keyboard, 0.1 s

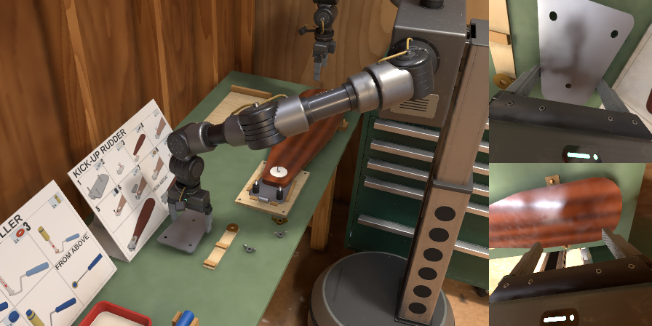R 282 921 1832, 0 100 0, 32 0 95, 110. L -152 1101 1205, 0 100 0, -92 0 40, 103. Base. Camera 1124, 0 59 81, 100 0 0

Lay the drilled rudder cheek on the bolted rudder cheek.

L> r11 x10
